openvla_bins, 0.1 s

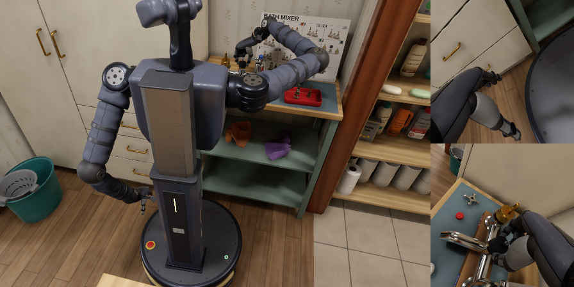R 133 -395 1450, -1 73 68, -93 -26 27, 17, tips 14 24 124, 15 68 125, 7 43 67, -10 40 60, -21 39 55. L -351 304 1519, -1 73 68, -16 67 -72, 96, tips 15 12 123, 21 -106 124, 4 -106 125, -13 -107 122, -28 -104 102. Base. Camera 1673, 1 -73 -68

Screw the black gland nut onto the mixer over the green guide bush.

128 128 128 128 151 150 6 128 128 128 128 128 128 128 128 127 128 128 128 128 128 127 128 128 128 128 128 128 255 128 128 128 128 128 128 128 128 128 128 128 128 128 128 128 128 128 128
